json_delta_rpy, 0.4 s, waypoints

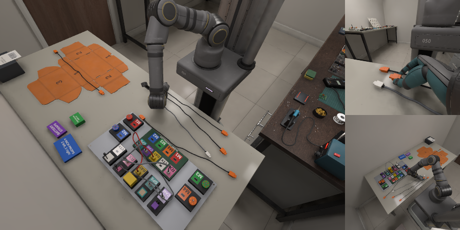R 303 -106 18, -11 -70 -70, -99 11 5, 6, tips 16 26 105, 13 50 106, 6 38 53. Base. Camera 747 357 696, -45 -36 -82, -67 74 5

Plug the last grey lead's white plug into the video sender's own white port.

{"arm": {"position": {"x": -2.1, "y": -0.2, "z": -7.4}, "rotation": {"roll": 0.1, "pitch": 0.0, "yaw": -0.1}, "grip": 0.00, "thumb": {"thumb_x": 0.1, "thumb_y": 3.0, "thumb_z": -1.0}, "index": {"index_x": 0.0, "index_y": -2.0, "index_z": -1.0}, "middle": {"middle_x": 0.0, "middle_y": 0.1, "middle_z": -0.1}}, "base": {"forward": 0.4, "left": -0.2, "turn_left": 0.0}}
